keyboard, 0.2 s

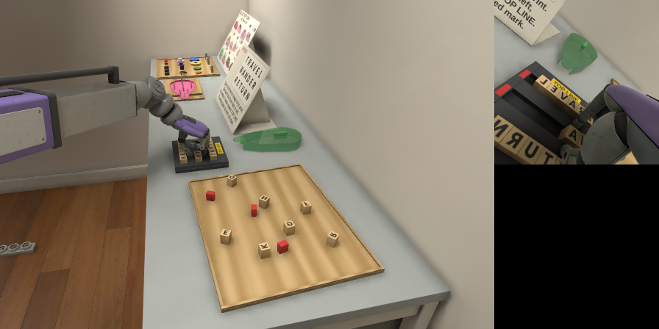R -145 525 905, 0 100 0, 98 0 22, 11, tips 15 26 122, 15 69 123, 7 35 80, -9 31 77, -18 32 68. Base. Camera 1385, 1 53 85, 100 -1 0

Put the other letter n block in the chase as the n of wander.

> d1 r14 s1 q1 middle 0 0 1 ring 0 1 1
